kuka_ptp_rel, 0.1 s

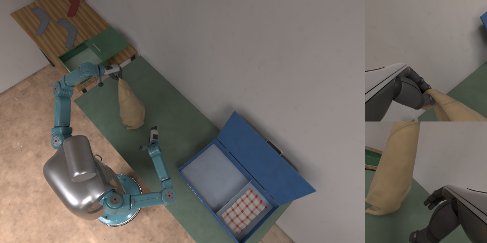R joints 69 37 -73 109 52 -45 46, 498 -7 223, 2 41 -91, 81 53 26, 67, tips 15 6 124, 21 88 126, 4 88 125. L joints 122 49 -67 87 80 -91 37, 535 278 582, 20 -10 -97, -98 4 -21, 0, tips 15 -37 125, 22 -49 125, 4 -47 126. Torso joints 350. Base. Camera 186 -545 1827, 31 26 -91, 72 -69 4

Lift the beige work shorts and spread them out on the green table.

R: GRIP(67.1)
